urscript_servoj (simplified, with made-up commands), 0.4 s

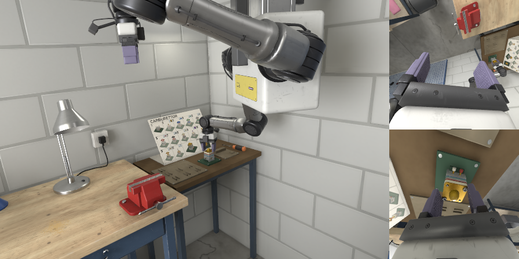R joints -25 17 55 91 30 -90 74, 101 -630 71, 0 0 -100, -82 58 0, 54. L joints 112 13 -86 94 113 -97 84, 448 -30 621, 0 0 -100, 0 -100 0, 94. Torso joints 604. Base. Camera 385 841 618, -13 -95 -27, -99 16 -6
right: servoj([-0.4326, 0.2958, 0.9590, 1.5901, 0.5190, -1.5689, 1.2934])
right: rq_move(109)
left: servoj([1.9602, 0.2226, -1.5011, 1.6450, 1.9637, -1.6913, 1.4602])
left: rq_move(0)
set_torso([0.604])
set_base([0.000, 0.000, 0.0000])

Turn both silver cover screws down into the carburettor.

right: servoj([-0.3731, 0.2561, 1.0222, 1.5907, 0.4519, -1.5998, 1.4958])
right: rq_move(88)
left: servoj([1.9599, 0.2230, -1.5010, 1.6462, 1.9642, -1.6910, 1.4610])
